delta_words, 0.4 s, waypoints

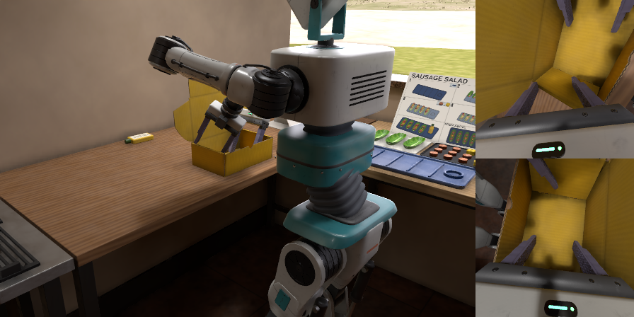R 18 532 1459, -30 90 -33, -73 0 68, 96. L -100 473 1353, -43 85 30, 82 51 -25, 88. Base. Camera 550, 0 36 93, 100 0 0

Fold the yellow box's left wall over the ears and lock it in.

R right 6 down 20 away 4 tipaway 1 tipright 1 open 1 L left 10 down 7 near 1 tipaway 2 cw 3 tipleft 11 close 1 B500500500
